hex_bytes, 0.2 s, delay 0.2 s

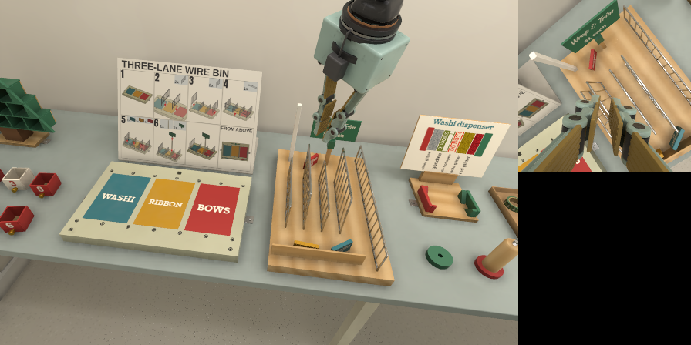R 172 375 556, -2 97 24, 64 20 -74, 16. Camera 603, 4 68 73, 100 -6 0

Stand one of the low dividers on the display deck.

76E7B782E7BF87A654E90
